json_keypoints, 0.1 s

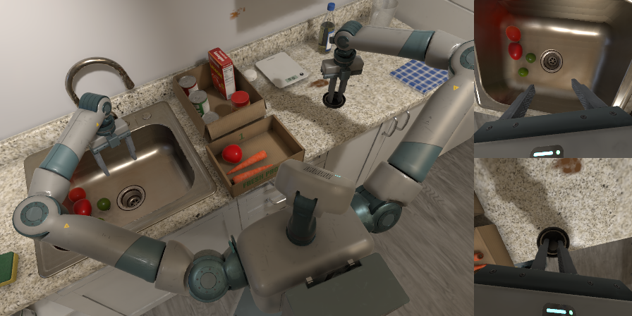R 525 -396 277, 0 0 -100, -26 -97 0, 22. L 576 423 251, -6 12 -99, 40 -91 -13, 96. Base. Camera -182 187 1113, 57 -14 -81, -35 -93 -8
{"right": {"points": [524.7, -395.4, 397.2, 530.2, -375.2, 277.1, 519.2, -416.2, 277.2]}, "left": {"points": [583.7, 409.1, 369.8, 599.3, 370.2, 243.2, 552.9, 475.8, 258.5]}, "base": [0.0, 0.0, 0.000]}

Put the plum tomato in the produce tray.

{"right": {"points": [524.6, -395.6, 397.3, 527.3, -386.0, 277.3, 521.9, -405.8, 277.3]}, "left": {"points": [597.7, 477.3, 356.4, 614.6, 442.5, 228.8, 562.9, 545.0, 246.9]}}
